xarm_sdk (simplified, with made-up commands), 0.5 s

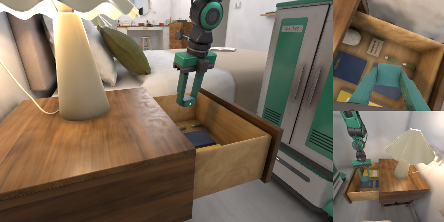R 754 -124 463, 6 -25 -97, -98 -22 0, 49. Camera 1023 436 693, -30 -86 -41, -94 33 -1
arm.set_servo_cartesian([754.1, -124.0, 463.1, 179.9, -15.0, -77.2])
arm.set_gripper_position(328)

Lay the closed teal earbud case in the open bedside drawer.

arm.set_servo_cartesian([746.0, -192.7, 398.3, 179.7, -15.3, -88.9])
arm.set_gripper_position(289)
